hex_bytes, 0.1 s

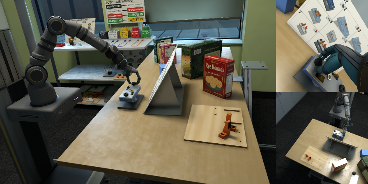R -72 487 1214, -1 100 -1, 98 1 -22, 32, tips 12 17 104, 19 61 105, 5 61 106. Base. Camera 586, -4 41 91, 100 9 0

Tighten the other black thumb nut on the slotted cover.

7FA8057FA8077F263B9C4800800800800800800800800800800800800
